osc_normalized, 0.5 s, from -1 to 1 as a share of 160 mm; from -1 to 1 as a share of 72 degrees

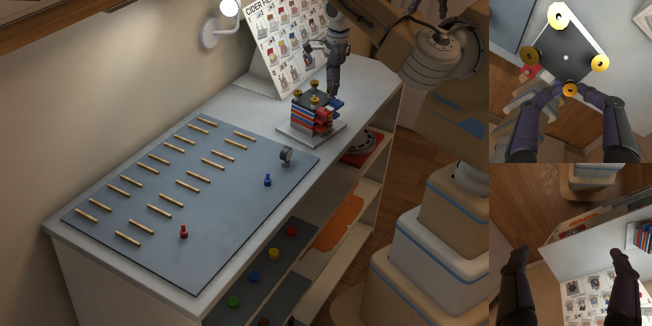R 387 -134 267, 0 0 -100, 0 100 0, 126, tips 0 -74 146, 0 74 147. L 405 167 130, 0 0 -100, 88 -48 0, 17, tips 0 17 146, 0 -17 146. Base. Camera -550 1035 871, 67 -41 -62, -53 -85 0

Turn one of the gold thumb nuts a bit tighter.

[0.003, 0.003, -0.001, 0.000, 0.000, 0.000, -1.00, 0.000, 0.000, 0.000, 0.000, 0.000, 0.000, 0.003, 0.003, -0.002, -0.001, 0.005, -0.307, 0.98, 0.000, 0.000, 0.000, 0.000, 0.000, 0.000, 0.000, 0.000, 0.000]
